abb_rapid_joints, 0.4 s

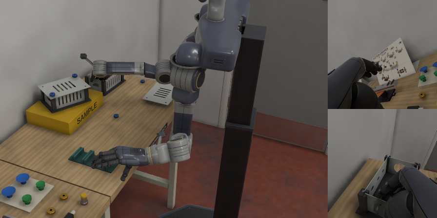R joints 3 42 -26 51 -36 -85 129, 658 -283 934, 53 -19 -83, -16 -98 12, 8, tips 15 34 124, 21 56 127, 4 57 124, -12 54 122, -25 53 108. L joints 73 4 25 115 72 -87 -59, 262 519 1076, 61 21 -77, -72 -26 -64, 96, tips 15 12 123, 21 -106 124, 4 -106 125, -13 -107 122, -28 -104 102. Torso joints 681. Base. Camera -155 1536 2009, 20 -82 -54, -97 -25 4
T_ROB_R: MoveAbsJ [2.6,42.3,-26.1,50.7,-36.4,-84.7,129.0], vmax, fine, tool0;
T_ROB_R: g_MoveTo 7.9;
T_ROB_R: Set_thumb [14.6,33.5,124.4];
T_ROB_R: Set_index [20.9,55.5,127.0];
T_ROB_R: Set_middle [4.0,57.3,124.5];
T_ROB_R: Set_ring [-12.2,54.2,121.6];
T_ROB_R: Set_little [-25.3,53.2,108.5];
T_ROB_L: MoveAbsJ [73.3,3.7,25.0,115.5,71.9,-87.4,-59.4], vmax, fine, tool0;
T_ROB_L: g_MoveTo 96.0;
T_ROB_L: Set_thumb [15.0,12.0,123.1];
T_ROB_L: Set_index [21.1,-105.6,124.2];
T_ROB_L: Set_middle [4.0,-106.2,125.3];
T_ROB_L: Set_ring [-12.6,-106.9,121.5];
T_ROB_L: Set_little [-28.1,-104.4,102.2];
Set_torso [680.5];
Set_base [0.0,0.0,0.0];

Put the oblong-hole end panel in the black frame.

T_ROB_R: MoveAbsJ [2.8,41.9,-26.1,51.0,-36.5,-84.5,129.3], vmax, fine, tool0;
T_ROB_R: g_MoveTo 15.7;
T_ROB_R: Set_thumb [14.7,31.3,124.5];
T_ROB_R: Set_index [20.9,62.8,125.1];
T_ROB_R: Set_middle [4.0,61.5,125.4];
T_ROB_R: Set_ring [-12.2,62.2,121.6];
T_ROB_R: Set_little [-27.8,70.7,107.8];
T_ROB_L: MoveAbsJ [73.4,3.7,25.1,115.5,71.9,-87.4,-59.4], vmax, fine, tool0;
